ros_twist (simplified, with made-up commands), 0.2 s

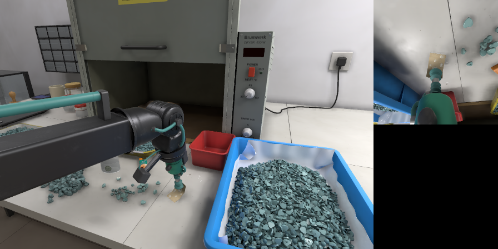R 925 -142 26, 17 -5 -98, -10 99 -7, 40. Camera 558 -407 373, 78 51 -37, 54 -84 -1

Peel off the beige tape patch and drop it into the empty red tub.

twist: {linear: {x: 0.034, y: -0.010, z: -0.048}, angular: {x: -0.07, y: -0.27, z: 0.00}}
gripper: {position: 0.040}
